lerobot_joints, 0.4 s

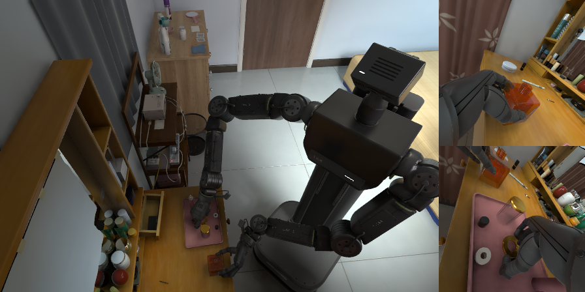R joints 38 68 -75 103 30 -32 50, 465 -310 752, 0 0 -100, 98 22 0, 29, tips 13 11 91, 13 68 91, 5 37 62, -8 34 55, -18 33 50. L joints 29 -7 -70 64 -49 -64 166, 548 -131 796, 72 -56 -41, -62 -78 0, 52, tips 13 -10 105, 17 -75 107, 3 -74 106, -10 -75 102, -23 -72 92. Torso joints 728. Base. Camera 771 92 1805, -47 -46 -75, -70 72 0
{"right_j1.pos": 37.7, "right_j2.pos": 67.6, "right_j3.pos": -75.3, "right_j4.pos": 103.0, "right_j5.pos": 30.3, "right_j6.pos": -32.1, "right_j7.pos": 49.6, "right_grip.pos": 36, "right_thumb_x.pos": 12.9, "right_thumb_y.pos": 10.7, "right_thumb_z.pos": 90.9, "right_index_x.pos": 13.0, "right_index_y.pos": 67.6, "right_index_z.pos": 91.3, "right_middle_x.pos": 5.0, "right_middle_y.pos": 36.6, "right_middle_z.pos": 62.3, "right_ring_x.pos": -8.1, "right_ring_y.pos": 33.8, "right_ring_z.pos": 55.3, "right_little_x.pos": -17.8, "right_little_y.pos": 32.8, "right_little_z.pos": 50.1, "left_j1.pos": 28.6, "left_j2.pos": -6.7, "left_j3.pos": -70.4, "left_j4.pos": 63.9, "left_j5.pos": -48.5, "left_j6.pos": -64.2, "left_j7.pos": 165.8, "left_grip.pos": 65, "left_thumb_x.pos": 12.8, "left_thumb_y.pos": -9.8, "left_thumb_z.pos": 104.7, "left_index_x.pos": 17.4, "left_index_y.pos": -74.8, "left_index_z.pos": 106.9, "left_middle_x.pos": 3.4, "left_middle_y.pos": -74.1, "left_middle_z.pos": 105.5, "left_ring_x.pos": -10.3, "left_ring_y.pos": -74.5, "left_ring_z.pos": 102.3, "left_little_x.pos": -22.5, "left_little_y.pos": -72.3, "left_little_z.pos": 92.5, "t1.pos": 727.8, "forward.pos": 0.0, "left.pos": 0.0, "turn_left.pos": 0.0}

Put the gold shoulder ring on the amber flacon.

{"right_j1.pos": 38.0, "right_j2.pos": 67.6, "right_j3.pos": -75.5, "right_j4.pos": 102.8, "right_j5.pos": 30.9, "right_j6.pos": -31.7, "right_j7.pos": 48.8, "right_grip.pos": 25, "right_thumb_x.pos": 13.4, "right_thumb_y.pos": 15.8, "right_thumb_z.pos": 90.4, "right_index_x.pos": 13.3, "right_index_y.pos": 63.1, "right_index_z.pos": 92.1, "right_middle_x.pos": 5.0, "right_middle_y.pos": 36.8, "right_middle_z.pos": 62.9, "right_ring_x.pos": -8.2, "right_ring_y.pos": 33.8, "right_ring_z.pos": 55.3, "right_little_x.pos": -17.2, "right_little_y.pos": 32.9, "right_little_z.pos": 50.4, "left_j1.pos": 28.5, "left_j2.pos": -6.7, "left_j3.pos": -70.5, "left_j4.pos": 63.9, "left_j5.pos": -48.7, "left_j6.pos": -64.3, "left_j7.pos": 165.9, "left_grip.pos": 46, "left_thumb_x.pos": 10.8, "left_thumb_y.pos": -51.1, "left_thumb_z.pos": 89.8, "left_index_x.pos": 17.4, "left_index_y.pos": -62.4, "left_index_z.pos": 107.1, "left_middle_x.pos": 3.9, "left_middle_y.pos": -54.4, "left_middle_z.pos": 101.4, "left_ring_x.pos": -10.3, "left_ring_y.pos": -67.7, "left_ring_z.pos": 102.1, "left_little_x.pos": -23.6, "left_little_y.pos": -73.3, "left_little_z.pos": 92.2, "t1.pos": 727.6, "forward.pos": 0.0, "left.pos": 0.0, "turn_left.pos": 0.0}
